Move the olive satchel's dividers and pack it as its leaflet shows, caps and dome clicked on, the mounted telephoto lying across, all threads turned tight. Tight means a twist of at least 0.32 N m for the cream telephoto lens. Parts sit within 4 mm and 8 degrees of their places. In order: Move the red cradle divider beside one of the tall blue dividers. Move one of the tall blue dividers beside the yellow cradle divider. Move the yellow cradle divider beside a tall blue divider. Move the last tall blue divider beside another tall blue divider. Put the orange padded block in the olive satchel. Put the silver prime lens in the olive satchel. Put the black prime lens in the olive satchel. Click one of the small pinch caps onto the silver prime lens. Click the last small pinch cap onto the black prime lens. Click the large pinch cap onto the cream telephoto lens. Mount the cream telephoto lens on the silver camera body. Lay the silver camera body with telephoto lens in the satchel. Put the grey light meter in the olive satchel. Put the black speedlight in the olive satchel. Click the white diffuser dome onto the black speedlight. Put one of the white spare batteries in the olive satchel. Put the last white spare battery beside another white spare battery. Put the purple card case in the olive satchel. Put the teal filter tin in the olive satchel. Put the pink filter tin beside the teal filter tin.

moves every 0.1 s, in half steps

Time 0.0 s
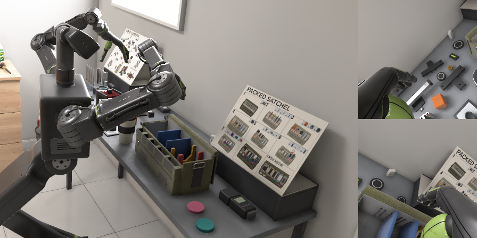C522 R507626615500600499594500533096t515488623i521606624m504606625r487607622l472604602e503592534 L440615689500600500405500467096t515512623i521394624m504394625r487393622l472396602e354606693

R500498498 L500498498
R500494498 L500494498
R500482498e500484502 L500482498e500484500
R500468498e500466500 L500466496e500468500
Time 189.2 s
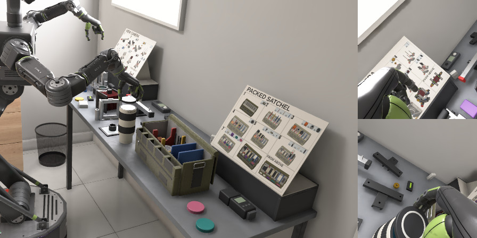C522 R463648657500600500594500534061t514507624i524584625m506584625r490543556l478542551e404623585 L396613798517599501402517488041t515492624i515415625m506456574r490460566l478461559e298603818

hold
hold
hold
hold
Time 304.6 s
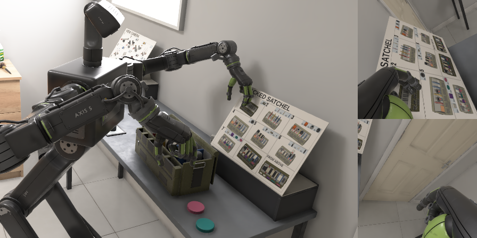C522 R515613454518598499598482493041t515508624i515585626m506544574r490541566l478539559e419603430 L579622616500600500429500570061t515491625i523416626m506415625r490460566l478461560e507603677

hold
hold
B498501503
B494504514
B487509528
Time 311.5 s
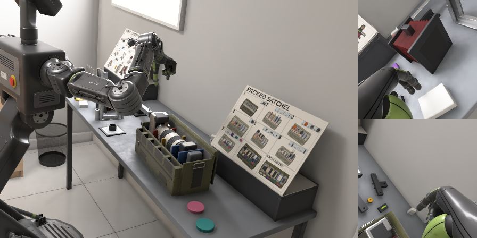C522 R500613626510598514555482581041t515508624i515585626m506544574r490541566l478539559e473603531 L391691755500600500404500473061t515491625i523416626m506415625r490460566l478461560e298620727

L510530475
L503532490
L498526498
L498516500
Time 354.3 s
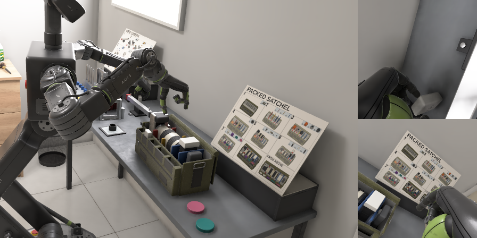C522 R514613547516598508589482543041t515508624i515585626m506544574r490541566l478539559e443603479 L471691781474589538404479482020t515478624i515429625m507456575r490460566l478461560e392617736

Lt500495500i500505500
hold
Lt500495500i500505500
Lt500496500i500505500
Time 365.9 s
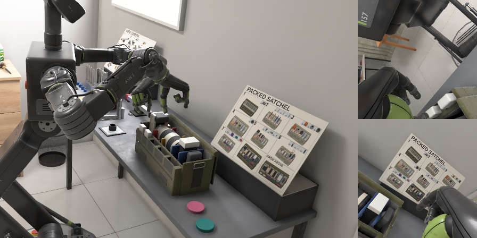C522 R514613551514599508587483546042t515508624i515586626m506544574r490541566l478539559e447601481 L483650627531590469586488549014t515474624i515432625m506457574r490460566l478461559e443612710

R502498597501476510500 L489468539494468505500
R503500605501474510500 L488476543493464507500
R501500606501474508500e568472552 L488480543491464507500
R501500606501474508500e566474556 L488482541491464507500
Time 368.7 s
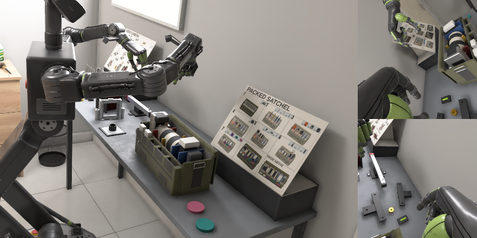C522 R517615643475597507529500596042t515507624i515586626m506544574r490541566l478539559e491592552 L470622692530595499423525558014t515474624i515432625m506457574r490460566l478461559e371605736

L491482539494464505500
L491482537494464505500
L491482537493464507500
L491482537493464507500
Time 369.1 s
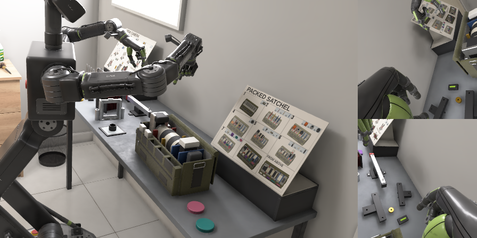C522 R517615643475597507529500596042t515507624i515586626m506544574r490541566l478539559e491592552 L468619701526597501409524533014t515474624i515432625m506457574r490460566l478461559e368605735

L491482537494464505500
L491482539494464505500
L491480539493464507500
L491480539491464507500
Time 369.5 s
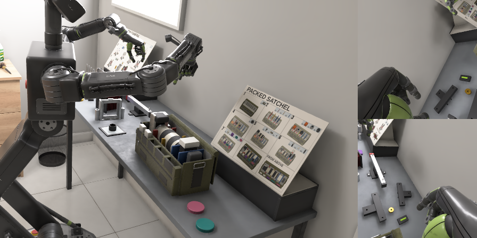C522 R517615643475597507529500596042t515507624i515586626m506544574r490541566l478539559e491592552 L466615710521598502402521506014t515474624i515432625m506457574r490460566l478461559e367604735

L491484535494466505500
L494488520498478504500
L498494504500492502500
hold
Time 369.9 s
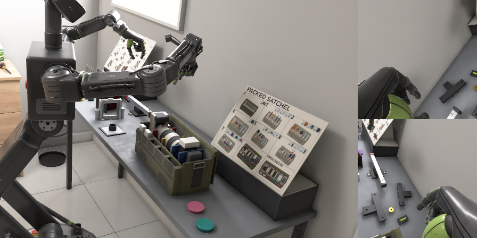C522 R517615643475597507529500596042t515507624i515586626m506544574r490541566l478539559e491592552 L466613715518598502402518489014t515474624i515432625m506457574r490460566l478461559e368604736

hold
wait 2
R498496496 L499498494
L499496492
hold
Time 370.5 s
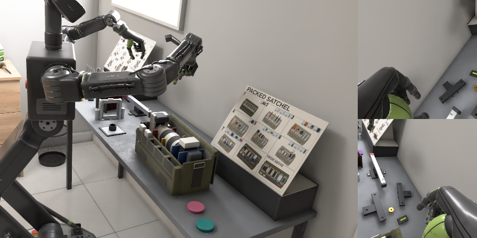C522 R517615643475597507529500596042t515507624i515586626m506544574r490541566l478539559e491592551 L466613715518598502402518489014t515474624i515432625m506457574r490460566l478461559e368604736

hold
hold
B500501502
B502506509
B505513521
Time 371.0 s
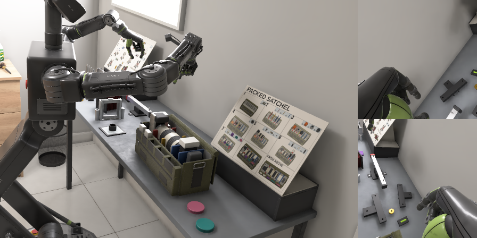C522 R516615646475597507528500596042t515507624i515586626m506544574r490541566l478539559e492592554 L464612717518598503402518487014t515474624i515432625m506457574r490460566l478461559e367604736

B507521533
B509528544
L495502508 B511534553
B513539561
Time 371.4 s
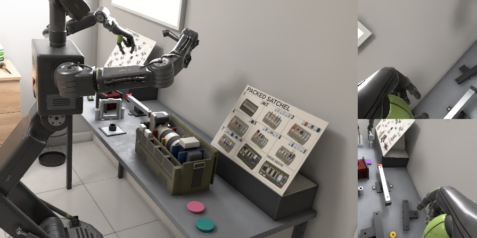C522 R509615678474596503514500599042t515507624i515586626m506544574r490541566l478539559e497592579 L447613740517598505405517474014t515474624i515432625m506457574r490460566l478461559e351604744

B514544568
B514547573
B514550577
B515551578
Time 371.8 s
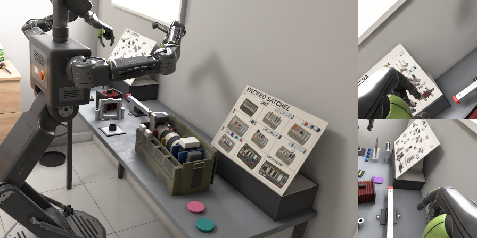C522 R489615724474597498492500600042t515507624i515586626m506544574r490541566l478539559e499592623 L414613772515598508413517453014t515474624i515432625m506457574r490460566l478461559e320604754

B515550578
B514548576
B514547573
B513543567
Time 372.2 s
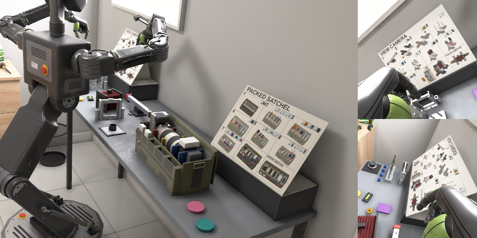C522 R458615765475597492469500595042t515507624i515586626m506544574r490541566l478539559e491592670 L374613795513598511426518435014t515474624i515432625m506457574r490460566l478461559e286604756

B512538560
B510532551
B509527541
B507520530
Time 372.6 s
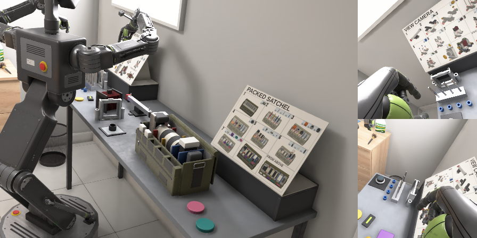C522 R433615787477597488456501590042t515507624i515586626m506544574r490541566l478539559e479592701 L347613805512598513436518425014t515474624i515432625m506457574r490460566l478461559e263604754

B504512519
B501504508
hold
hold
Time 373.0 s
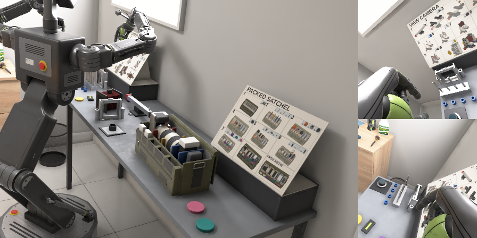C522 R430615790477597488454500589042t515507624i515586626m506544574r490541566l478539559e476592707 L343613805511598514438518424014t515474624i515432625m506457574r490460566l478461559e259604753

hold
hold
hold
hold
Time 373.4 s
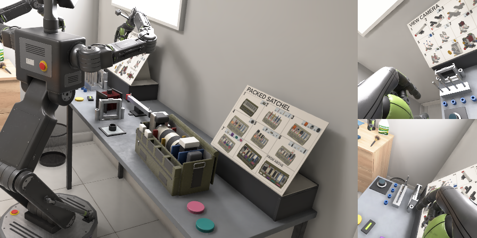C522 R429615790477597488454500589042t515507624i515586626m506544574r490541566l478539559e475592707 L342613806511598513438518424014t515474624i515432625m506457574r490460566l478461559e259604752

hold
hold
hold
R500522498
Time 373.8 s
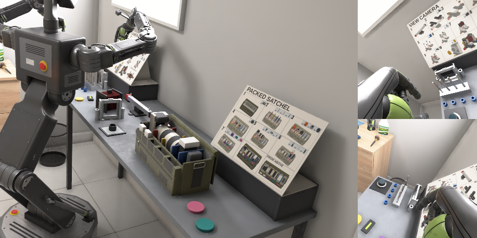C522 R430615790477597488454500589042t515507624i515586626m506544574r490541566l478539559e476592707 L343613805511598514438518424014t515474624i515432625m506457574r490460566l478461559e259604752

R498548500
R498572500
R500584498
R500594498e511546493
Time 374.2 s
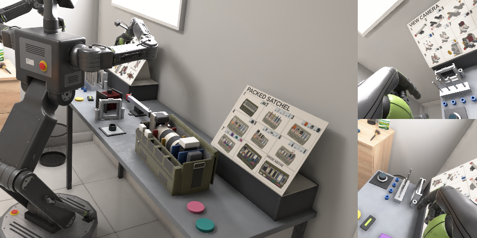C522 R429632791477597488454500589042t515507624i515586626m506544574r490541566l478539559e478600707 L342613806511598514438518424014t515474624i515432625m506457574r490460566l478461559e259604752

R500598498e506546499
R498598498e502548500
R498598500502498500500e500554498
R500598500e498552498
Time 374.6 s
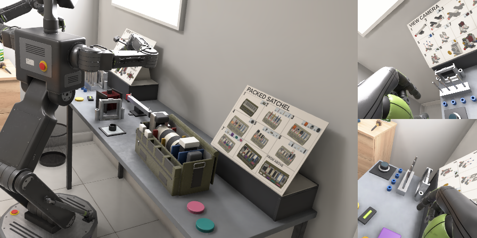C522 R429651791477597488453500588042t515507624i515586626m506544574r490541566l478539559e479610706 L343613806511598514438518424014t515474624i515432625m506457574r490460566l478461559e259604752

R500598500
R498598500
R498594500
R498586500
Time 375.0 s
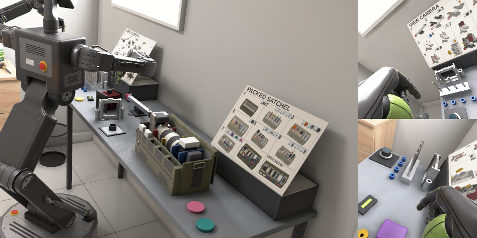C522 R428675791477597488453500588042t515507624i515586626m506544574r490541566l478539559e477622706 L343613806511598514438518424014t515474624i515432625m506457574r490460566l478461559e259604752

R500570500
R500540498
hold
hold
hold
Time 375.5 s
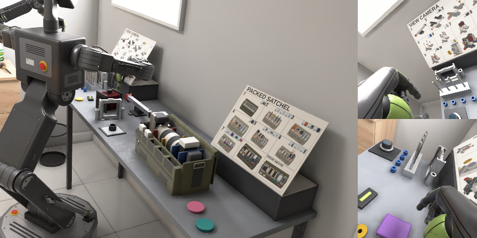C522 R428683792477597488453500588042t515507624i515586626m506544574r490541566l478539559e475628706 L343613805511598514438518424014t515474624i515432625m506457574r490460566l478461559e259604752

R500532496500498500500e492510505
R498564498
R496566498
R502554498500500500500l500500501
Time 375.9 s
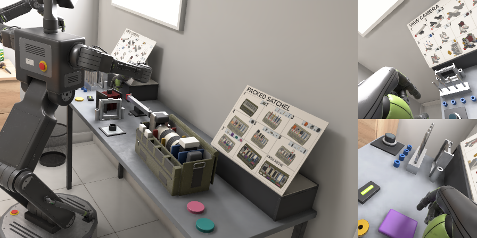C522 R427692792478597488451500587042t515507624i515586626m506544574r490541566l479539559e473632706 L342613805511598514438518424014t515474624i515432625m506457574r490460566l478461559e259604752

R510546499
R510532501
R510514501
R508502499
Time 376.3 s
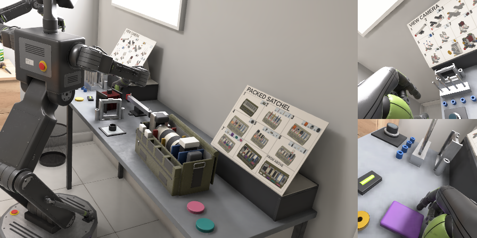C522 R427700791479597488451500587042t515507624i515586626m506544574r490541566l478539560e470636707 L343613806511598514438518424014t515474624i515432625m506457574r490460566l478461559e259604753

hold
hold
Rt500504500i500496500
hold
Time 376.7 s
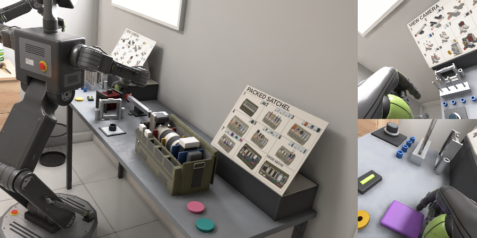C522 R427700791479597488451500587040t515509624i515584626m506544574r490541566l478539560e470636707 L342613805511598514438518424014t515474624i515432625m506457574r490460566l478461559e259604752

Rt500504500i500496500
Rt500504500i500495500
hold
Rt500503500i500495500
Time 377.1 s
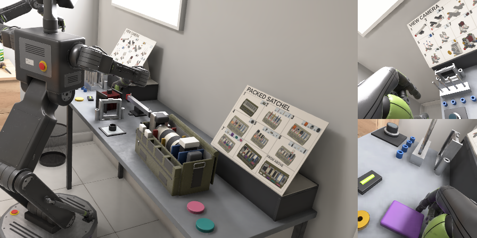C522 R427700791479597488451500587033t515513624i515579626m506544574r490541566l478539560e470636707 L342613805511598514438518424014t515474624i515432625m506457574r490460566l478461559e259604752

Rt500503500i500495500
Rt500504500i500495500
Rt500504500i500494500
Ri500496499l501500499
Rt501510499i501489498m500500498r500500498l501500498
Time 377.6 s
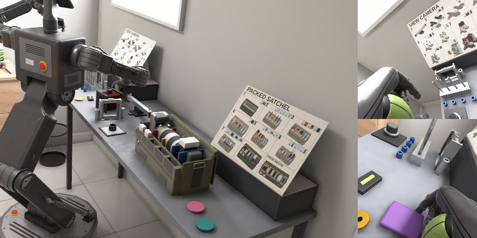C522 R427700791478597488451500587030t515514625i515576626m506544574r490541566l479539559e470636706 L342613805511598514438518424014t515474624i515432625m506457574r490460566l478461559e259604752

Rt501516497i502484496m500500497r500500497l501500497
Rt501518497i502483497m500500497
Rt501519497i502482497m500500497r500500497l501500497
Rm500500497r500500497
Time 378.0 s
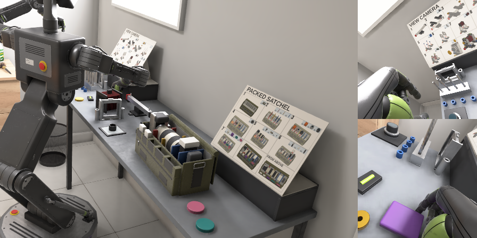C522 R427700791479597488451500587029t515515624i515575625m506544570r490540562l479539556e470636707 L342613805511598514438518424014t515474624i515432625m506457574r490460566l478461559e259604752

Rm500500497l500500498
Rm500500497r500501497l500500498
R506482499
R504456498502500500500m500500497r500501497l500501498
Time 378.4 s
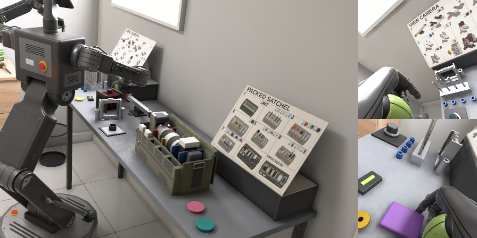C522 R427699791478597488451500587029t515515624i515575626m506544567r490541559l479540554e471636706 L343613806511598514438518424014t515474624i515432625m506457574r490460566l478461559e259604752

R500428496510496495500
R493412491519492486500m500500497r500501498l500501498e535444489
R481412484524490482500e533438491
R473416482526488480500
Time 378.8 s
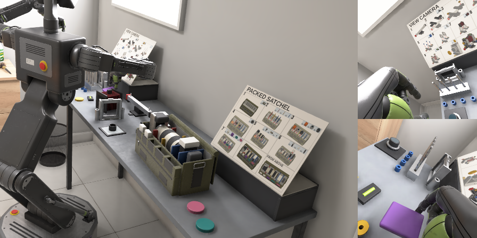C522 R425682790490599501446493584029t515515624i515575626m506544564r490542557l479541552e477625704 L343613805511598514438518424014t515474624i515432625m506457574r490460566l478461559e259604752

R474420480526486478500m500501499r500501499l500501499
R475420482526486476500
R477420482526488478500
R475420482526488478500
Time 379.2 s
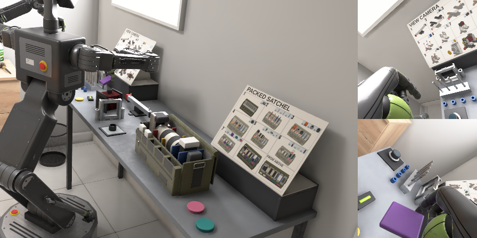C522 R420665787506598521436488576029t515515624i515575626m506545563r490543556l478542551e482615702 L342613806511598514438518424014t515474624i515432625m506457574r490460566l478461559e259604752

R478422480526488478500
R477422482526486478500e502458500
R477422482526486476500e502458500
R475422482528488476500e500458500
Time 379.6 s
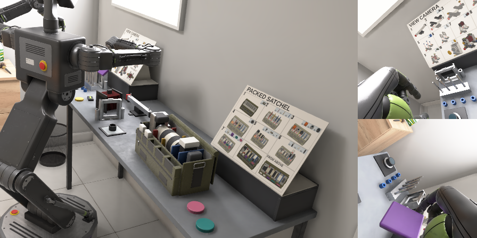C522 R415648784519589541427485566029t515515624i515575626m506545563r490543556l478542551e483607701 L343613806511598514438518424014t515474624i515432625m506457574r490460566l478461559e259604752

R477424482528488478500
R478426480526488478500
R477422482526486476500
R477424482526486476500
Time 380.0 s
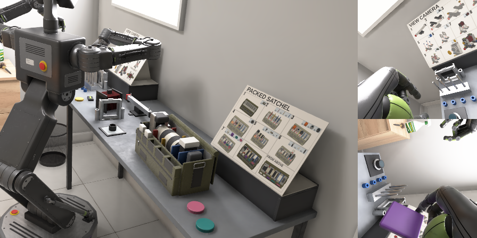C522 R410631782528575560418486556029t515515624i515575626m506545563r490543556l478542551e482598701 L343613805511598514438518424014t515474624i515432625m506457574r490460566l478461559e259604752

R479426482526488478500
R479426482526488478500
R479424482528486476500
R479424482528486476500e490454495
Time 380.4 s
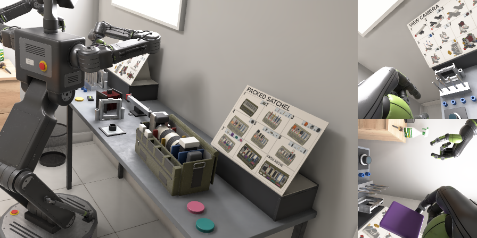C522 R406614779533555577411490545029t515515624i515575626m506545563r490543556l478542551e481590700 L343613806511598514438518424014t515474624i515432625m506457574r490460566l478461559e259604752

R479426482526488478500
R479426482526488478500
R481428482526488478500
R481428484526488478500
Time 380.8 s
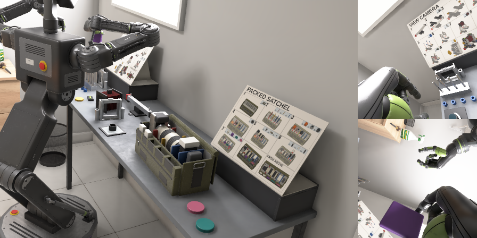C522 R401598776533533588407498536029t515515624i515575626m506545563r490543556l478542551e479581699 L342613806511598514438518424014t515474624i515432625m506457574r490460566l478461559e259604752

R485446487519490484500
hold
R500492496
R502498498502500500500
